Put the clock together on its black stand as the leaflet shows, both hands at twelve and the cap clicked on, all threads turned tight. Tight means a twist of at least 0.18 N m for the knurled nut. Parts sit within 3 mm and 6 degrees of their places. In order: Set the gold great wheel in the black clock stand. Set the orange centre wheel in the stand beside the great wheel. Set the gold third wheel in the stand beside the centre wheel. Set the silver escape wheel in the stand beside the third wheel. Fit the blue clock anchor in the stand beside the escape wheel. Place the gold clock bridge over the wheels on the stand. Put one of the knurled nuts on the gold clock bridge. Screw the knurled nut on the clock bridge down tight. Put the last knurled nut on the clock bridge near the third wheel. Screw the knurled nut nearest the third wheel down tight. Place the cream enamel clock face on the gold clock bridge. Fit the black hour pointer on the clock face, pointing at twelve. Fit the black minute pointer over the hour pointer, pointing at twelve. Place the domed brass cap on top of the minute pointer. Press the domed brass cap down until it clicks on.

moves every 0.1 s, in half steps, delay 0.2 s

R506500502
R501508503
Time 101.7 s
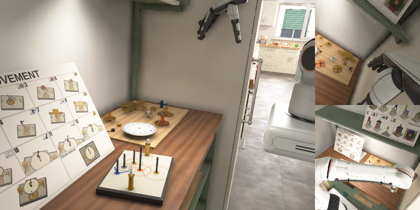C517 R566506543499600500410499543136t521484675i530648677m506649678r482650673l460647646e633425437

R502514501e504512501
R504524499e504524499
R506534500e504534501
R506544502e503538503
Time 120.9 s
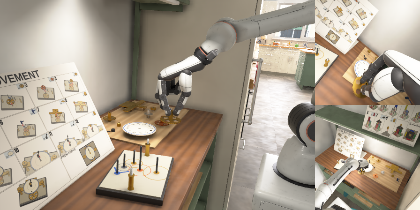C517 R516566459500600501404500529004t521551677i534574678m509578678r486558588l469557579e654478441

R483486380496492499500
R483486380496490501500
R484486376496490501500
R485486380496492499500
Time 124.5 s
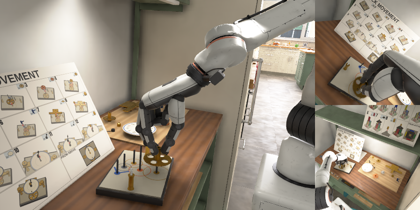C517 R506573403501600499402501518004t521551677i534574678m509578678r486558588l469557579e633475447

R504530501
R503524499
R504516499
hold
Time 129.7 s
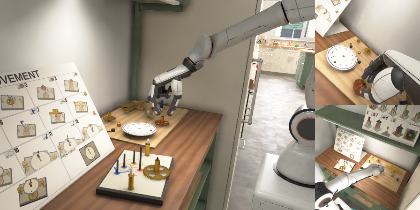C517 R512579499500600500402500518022t521545677i534588678m509588678r486557594l470555584e630475446

R507512505
R506506502
hold
R505502504t500503500i500496500m500497500
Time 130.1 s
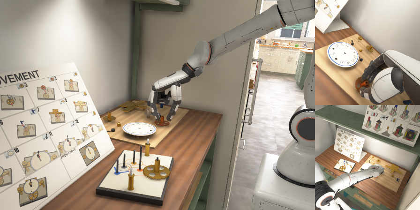C517 R512585499500600500402500518022t521545677i534588678m509588678r486557594l470555584e628475447

Rt500506500i500493500m500495500
hold
Rt500505500i499493499m500495500
Rt500505500i499493500m500495500
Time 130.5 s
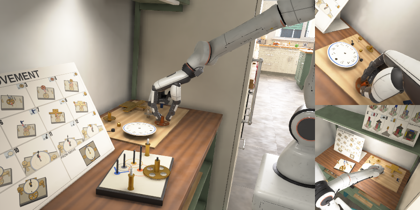C517 R512585499500600500402500518014t521549677i534583679m509584678r486557594l470555584e628475447

Rt500505500i500494500m500495500
Rt500501500i500497500m500499500
Rt500503499i500499499m500499499r500500498l500501499
Rt500504498r500500496l500501497
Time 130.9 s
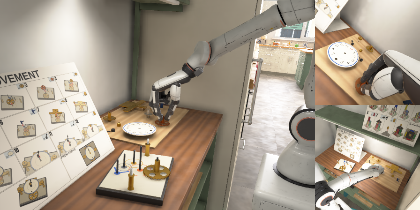C517 R512584499500600500402500518004t521553677i534576679m509580679r486557594l470555584e628475447

Rr500500496
Rt500504499i499498499m500496499r500501496l500501497
hold
hold
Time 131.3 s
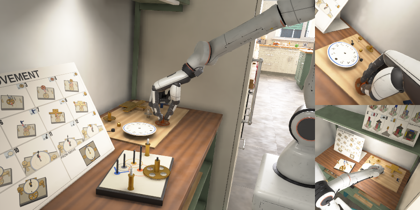C517 R512585499500600500402500518004t522554676i534577678m509581678r486557590l470556581e628475447

R506496502
R506490502
R505484504
R505482504
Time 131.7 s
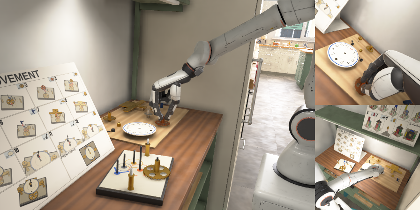C517 R512584499500600500402500518003t522553677i534576678m509580678r486558588l469557580e628475447

R505480504
R506482502
R506490502
hold
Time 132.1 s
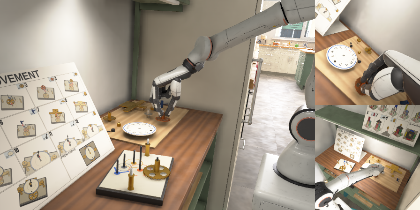C517 R512580499499600500402499518003t522553677i534576678m509580678r486558588l469557580e630475446

R503500503
hold
hold
R505492498
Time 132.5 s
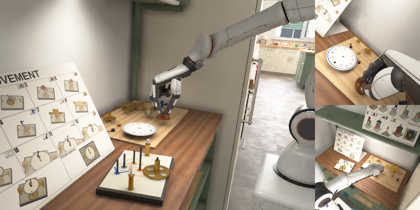C517 R512579499500600500402500518003t522553677i534576678m509580678r486558588l469557580e630475445

R502484488
R498478463
R493480434
R490478407
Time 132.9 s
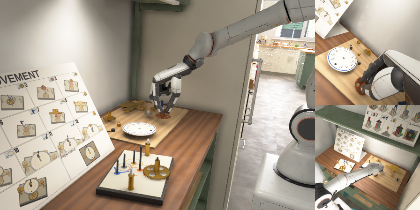C517 R512576496500600500402500519003t522553677i533576678m509580678r486558588l469557580e632475445

R487476394500498500500
R483476390
R482476388
R482474388498498499500
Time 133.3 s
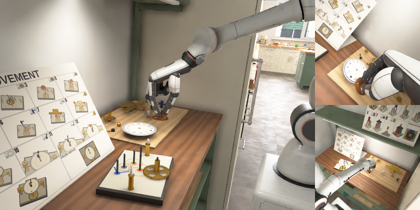C517 R508571475500600501402500518003t522553677i533576678m509580678r486558588l469557580e639475442

R483474386
R483474386
R485476387498500499500
R483476386
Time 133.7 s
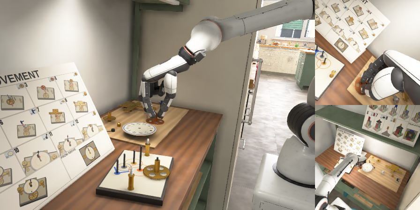C517 R503566450500600502402500517003t522553677i533576678m509580678r486558588l469557580e643476444

R483476386
R485476387498498499500
R487478387
R488492402
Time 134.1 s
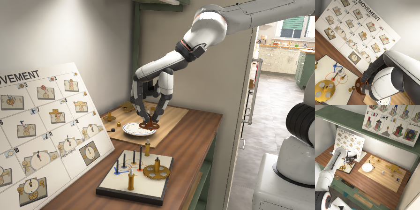C517 R499560425500600503402500518003t522553677i533576678m509580678r486558588l469557580e638475447

R489508422
R493520453
R500522483
R503514499
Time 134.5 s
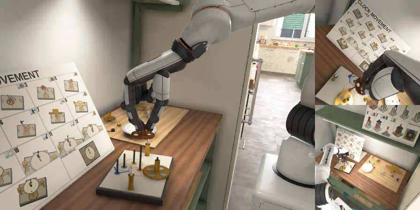C517 R496560405501600504401500517003t522553677i533576678m509580678r486558588l469557580e629475445

R504506501
hold
hold
R503502503
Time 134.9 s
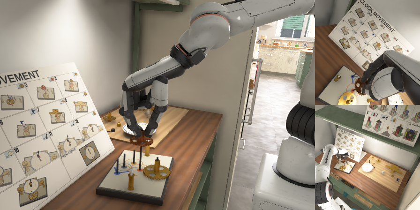C517 R495562404501600503401500517003t522553677i533576678m509580678r486558588l469557580e627475444

R502508505
R502512505
R503516503
R504526501
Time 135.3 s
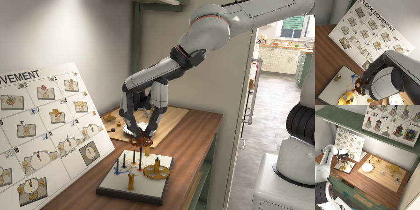C517 R495563405501600502401500517003t522553677i533576678m509580678r486558588l469557580e627475444

R504536501500500500500
R504540501
R504544501
R504544501
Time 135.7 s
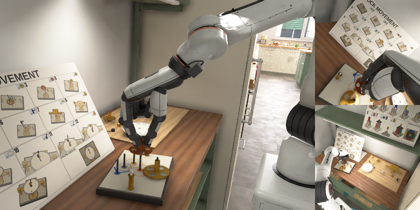C517 R495570405501600502401501517003t522553677i533576678m509580678r486558588l469557580e625475444

R504542501
R504532501
R504524501
R504512501500500500500
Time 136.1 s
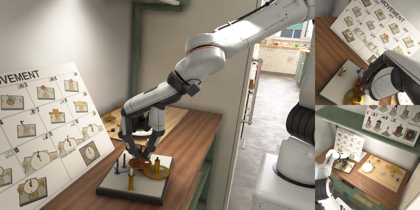C517 R495579405501600502401501517003t522553677i533576678m509580678r486558588l469557580e622475443

hold
hold
hold
Rt500502499i500499500m500499499
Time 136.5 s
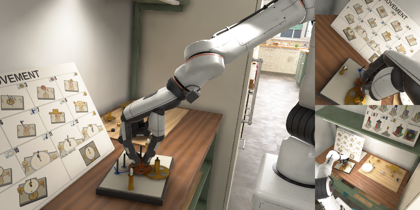C517 R495582405501600502401501517003t522553677i533576678m509579678r486558588l469557580e621475442

Rt499500500i500499500m500499500
Rt500499500i500501500m500501500
Rt500498500i500502500m500502500
Rt500498500i500503500m500503500
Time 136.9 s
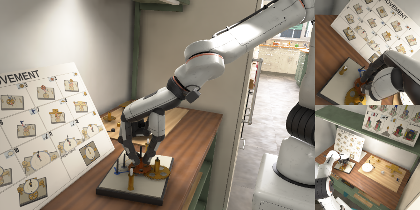C517 R495582405501600502401501517005t521552677i534576678m509580679r486558588l469557580e621475442

Rt500497500i500503500m500503500
Rt500494500i500508500m500505500r500500502l500499502
Rt500496500r500500503l500500502
Rl501499503
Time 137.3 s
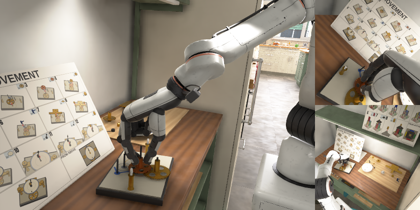C517 R495581405501600502401501517011t521550677i534580678m509583679r486558588l469557580e621475442

Ri500502500m500503500r500500503l501500502
hold
Rr500499502l500500501
Rm501503501l500499501
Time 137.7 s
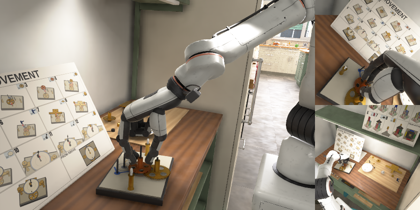C517 R495581405501600502401501517018t521546677i534586678m509585678r486558592l470556583e621475442

hold
Rm501503501
hold
Rm500504501
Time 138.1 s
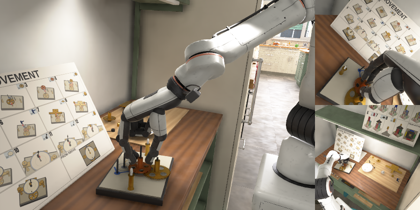C517 R495581405501600502401501517019t521546677i534586678m509586677r486557594l470555584e621475442

R503494499
R503482499
R502460501
R504436506m500499500
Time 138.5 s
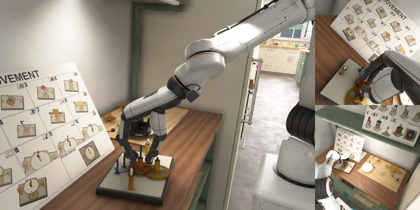C517 R495580405501600502401501517020t521546677i534586678m509588678r486557594l470555585e621475442

R496430524t500499500i500501500
R483440553500502500500
R470468585498504499500
R464492604498506499500
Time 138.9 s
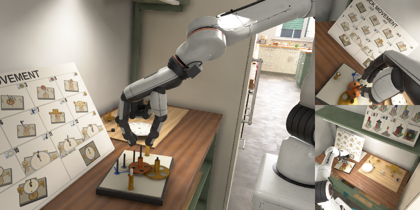C517 R494568408501600502401500517021t521546677i534587678m509588678r486557594l470555584e625475444

R460510613500506500500
R459514617501506503500
R459514617501506503500
R461514618501506503500
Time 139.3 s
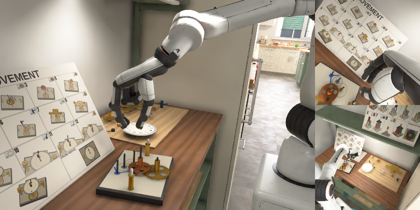C517 R485567430502600501402502521021t521545677i534587678m509588678r486557594l470555584e623475445

R461514616501506503500
R461514618501508503500
R461514616501508503500
R461514616501506503500
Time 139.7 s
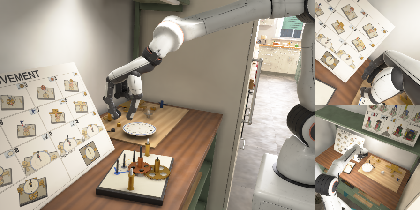C517 R476569455502600500403502525021t521545677i534587678m509588678r486557594l470555584e615476446

R460514620501506503500
R460516615501506503500
R463516610501506504500
R469514595501506503500
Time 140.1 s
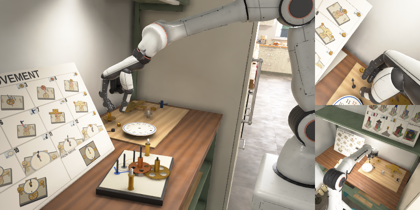C517 R467572480502600499404502529022t521545677i534587678m509588678r486557594l470555584e603479452

R479514571
R488516540503502503500
R496514518
R502508505
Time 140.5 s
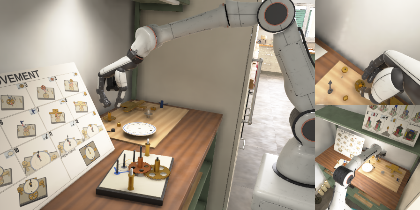C517 R460575499501600499405501532022t521545677i534587678m509588678r486557594l470555584e593484459

hold
hold
hold
R504502501
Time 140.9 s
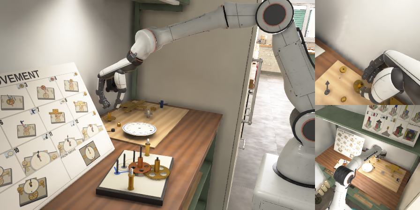C517 R459577499500600500405500532022t521545677i534587678m509588678r486557594l470555584e592485460

hold
R500502500
hold
hold
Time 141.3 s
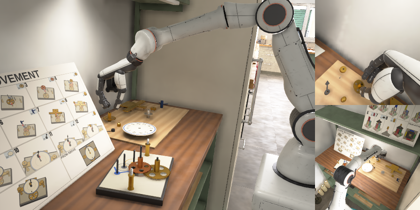C517 R459577499500600500405500532022t521545677i534587678m509588678r486557594l470555584e592485460

hold
R503508503
R501516504
R501528504498500499500
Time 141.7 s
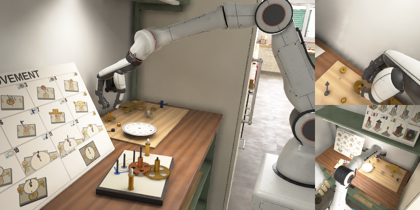C517 R459577499500600500405500532022t521545677i534587678m509588678r486557594l470555584e592485460

R502534505
R505532504
R504522501
hold
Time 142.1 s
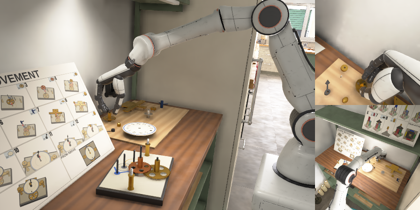C517 R458583500501600500405501532022t521545677i534587678m509588678r486557594l470555584e589486461

R504502501
hold
Rt500504500i500497500m500496500
Rt500506500i500495500m500494500
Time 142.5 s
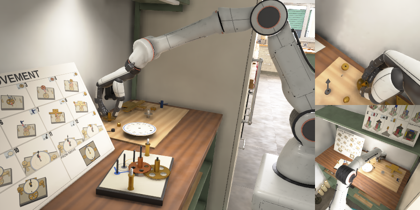C517 R458585500500600500405500533022t521545677i534587678m509588678r486557594l470555584e589487461

Rt500506500i500495500m500494500
Rt500506500i500494500m500494500
Rt500506500i500494500m500494500
Rt500506500i500494500m500494500
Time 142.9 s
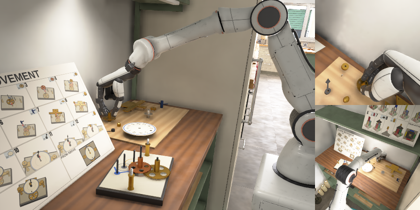C517 R458585500500600500405500533010t521551677i534582678m509582678r486557594l470555584e589487461

Rt500500499m500500499
Rt500505498i499498499m500497498r500500499l501500499
Ri499500499r500501497l501501497
Rt500507498i500499499m500496498r500500496
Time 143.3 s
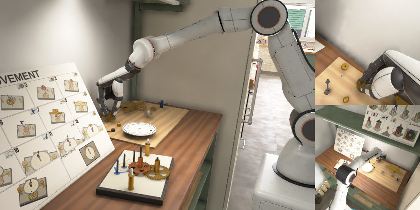C517 R458585500500600500405500533005t521552677i534577679m509580679r486557594l470555584e589487461

Rm500496499r500500496l500501497
Rr499501497l500500498
hold
R504494501
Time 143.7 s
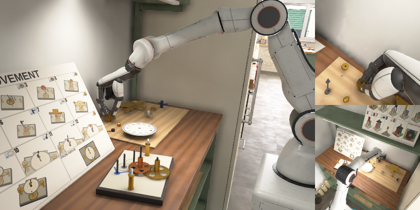C517 R458585500500600500405500533004t522554677i534578678m509579679r486557589l470556581e589487461

R504488501
R504482501
R504480501
R504478501
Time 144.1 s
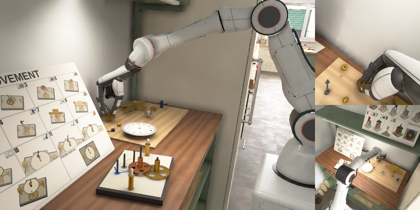C517 R458584500500600500405500533004t522554677i534578678m510579679r486558588l470556580e589486461

R506482502
R506490502
hold
hold
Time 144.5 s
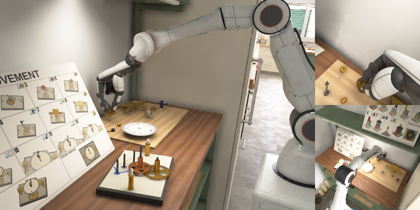C517 R458579500500600500405500533004t522554677i534578678m510579679r486558588l470556580e590486461

R504500501
hold
hold
hold
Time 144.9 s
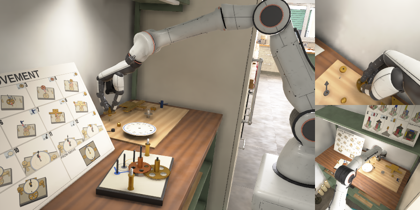C517 R458579500500600500405500533004t522554677i534578678m510579679r486558588l470556580e590486461

hold
hold
R508490494
R514480486
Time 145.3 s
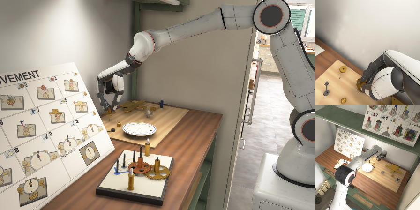C517 R458579500500600500405500533004t522554677i534578678m510579679r486558588l470556580e590486461

R524476462t501505499i499497499m499495498r500500499l501500499
R536482439
R546482417
R554480400500500500500
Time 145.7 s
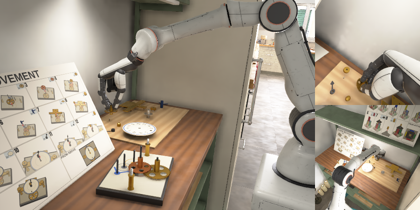C517 R461575494500600500406500533004t522554677i534578678m509579679r486558588l470556580e594484458

R555480397
R555480397
R554480394497500497500
R551480391
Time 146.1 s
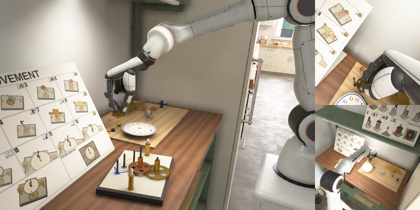C517 R472571472499600501406499533003t523553677i534578678m509578679r486558587l470556579e608478450

R544478393500500500500
R542478387t499505498m500497498
R540476385502500501500
R534476385
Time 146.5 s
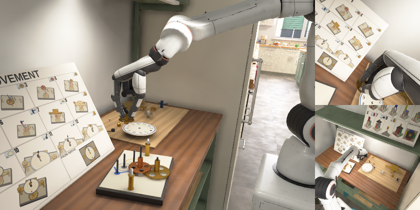C517 R482567449498600501406498533003t523553677i534578678m509578679r486558587l470556579e620475446

R532478386502500501500
R528486389
R524514415500500500500
R516542442
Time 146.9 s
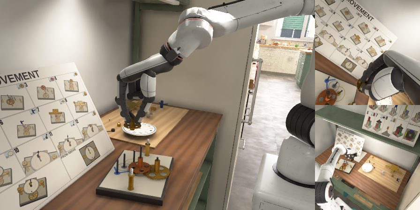C517 R488562424496600504406495534003t522553677i534578678m509578678r486558587l470556579e626475445

R508548471
R503534492
R504516501
hold
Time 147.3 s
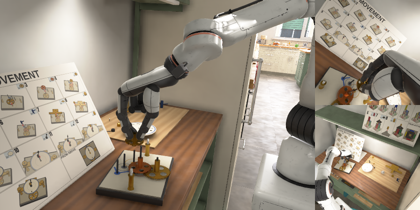C517 R490569413496600505406495534003t522553677i534578678m509578678r486558587l470556579e623475443

R504500501t498505499m500497499
hold
hold
R504498501
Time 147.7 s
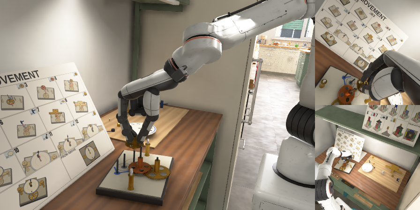C517 R490570413496600504406495534004t522553677i534577678m509578678r486558587l470556579e623475443

R505498504
R505496504
hold
R504498501
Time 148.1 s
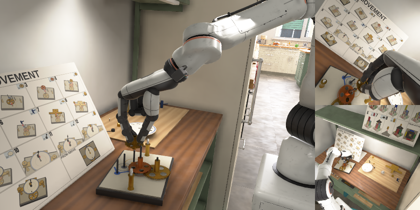C517 R491570414496600504406495534004t521553677i534577678m509578679r486558587l470556579e623475443

hold
hold
R502504501499500497500
R502508501498500495500
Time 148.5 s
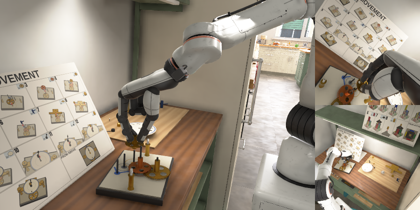C517 R491570414496600504406495534004t521553677i534577678m509578679r486558587l470556579e623475443

R502514501
R504520501
R504532501
R504542501
